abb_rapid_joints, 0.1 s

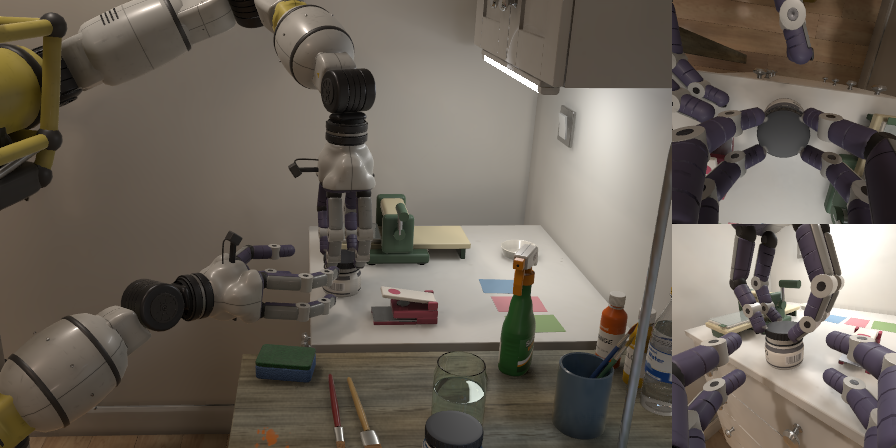R joints 28 19 -54 110 -158 27 -77, 700 169 62, 57 82 -12, 82 -57 0, 116, tips 29 -71 235, 29 71 234, -29 71 234, -29 -71 234. L joints 116 28 -126 90 -64 69 163, 757 249 89, -2 -2 -100, -41 91 -1, 50, tips 30 37 234, 29 -39 234, -29 -39 234, -29 37 233. Torso joints 529. Camera 1107 -1117 675, -24 91 -35, 97 26 1
T_ROB_R: MoveAbsJ [28.5,19.0,-53.8,110.1,-157.8,26.9,-77.0], vmax, fine, tool0;
T_ROB_R: g_MoveTo 116.3;
T_ROB_R: Set_thumb [29.5,-70.9,234.6];
T_ROB_R: Set_index [29.5,71.0,234.3];
T_ROB_R: Set_middle [-29.5,71.0,234.3];
T_ROB_R: Set_ring [-29.5,-71.0,234.3];
T_ROB_L: MoveAbsJ [116.2,28.2,-126.3,89.6,-63.8,68.6,163.1], vmax, fine, tool0;
T_ROB_L: g_MoveTo 50.5;
T_ROB_L: Set_thumb [30.0,37.0,233.5];
T_ROB_L: Set_index [29.5,-39.0,233.8];
T_ROB_L: Set_middle [-29.5,-38.6,233.9];
T_ROB_L: Set_ring [-29.5,37.4,233.4];
Set_torso [529.2];

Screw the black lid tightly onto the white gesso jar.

T_ROB_R: MoveAbsJ [28.5,19.0,-53.8,110.1,-157.8,27.0,-77.0], vmax, fine, tool0;
T_ROB_R: g_MoveTo 116.7;
T_ROB_R: Set_thumb [29.5,-71.4,234.7];
T_ROB_R: Set_index [29.5,71.3,234.3];
T_ROB_R: Set_middle [-29.5,71.3,234.3];
T_ROB_R: Set_ring [-29.5,-71.4,234.3];
T_ROB_L: MoveAbsJ [116.5,28.1,-126.7,90.3,-64.8,68.1,164.0], vmax, fine, tool0;
T_ROB_L: g_MoveTo 35.4;
T_ROB_L: Set_thumb [29.3,23.6,229.1];
T_ROB_L: Set_index [30.5,-22.5,229.4];
T_ROB_L: Set_middle [-28.5,-21.2,228.8];
T_ROB_L: Set_ring [-27.5,24.4,229.9];
